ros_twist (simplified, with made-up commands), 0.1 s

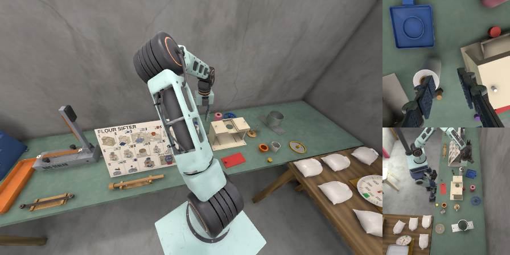R 455 -273 185, -3 1 -100, -40 -92 0, 42. Base. Camera -11 94 728, 58 -36 -73, -52 -85 0

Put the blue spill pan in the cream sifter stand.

twist: {linear: {x: 0.238, y: 0.021, z: -0.133}, angular: {x: 0.03, y: 0.00, z: -0.38}}
gripper: {position: 0.042}
cmd_vel: {linear: {x: 0.000, y: 0.000}, angular: {z: 0.00}}
